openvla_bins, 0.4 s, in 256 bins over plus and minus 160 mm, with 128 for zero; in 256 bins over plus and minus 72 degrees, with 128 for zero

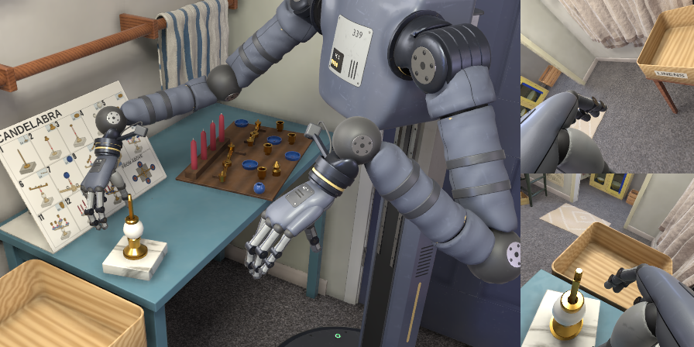R -343 94 1346, 25 90 35, -45 43 -79, 86, tips 15 -3 124, 23 97 125, 6 100 125, -10 41 66, -22 39 59. L 39 132 927, -2 87 49, 92 -18 36, 96, tips 15 12 123, 21 -106 124, 4 -106 125, -13 -107 122, -28 -104 102. Base. Camera 882, 3 -87 -49

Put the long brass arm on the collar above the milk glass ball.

137 75 156 128 132 132 128 128 138 128 128 118 128 128 117 128 128 128 128 128 128 128 128 128 128 128 128 128 255 128 128 128 128 128 128 128 128 128 128 128 128 128 128 128 128 128 128
